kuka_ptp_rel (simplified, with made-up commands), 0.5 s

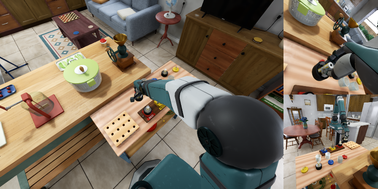R joints -71 28 111 2 0, 233 552 192, 1 5 -100, 33 94 5, 9, tips 16 34 124, 24 58 126, 7 57 125. Torso joints 726. Base. Head 50 57. Camera -15 227 805, 35 42 -84, 77 -64 0

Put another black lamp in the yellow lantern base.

PTP_REL {A1 11.50, A2 -6.60, A3 1.27, A4 5.15, A5 0.04}
GRIP(0.0)
